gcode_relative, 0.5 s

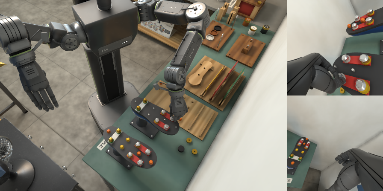R 433 -367 476, 0 0 -100, 100 0 0, 81, tips 13 -10 103, 18 89 104, 3 90 105, -11 90 102, -24 88 86. L 601 35 198, 0 1 -100, -95 31 0, 3, tips 22 -29 103, 13 -51 105, 6 -38 53, -8 -36 47, -18 -35 43. Base. Camera 891 -315 1015, -47 30 -83, 52 85 2

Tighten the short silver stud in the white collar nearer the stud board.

T1 G91 G1 X-0.1 Y-0.3 Z-0.1
T2 G91 G1 X0.0 Y0.0 Z0.0 A0.0 B0.0 C0.0 S0.0
T2 M100 (thumb) 9.9 35.1 20.0
T2 M100 (index) -8.0 -38.0 25.0
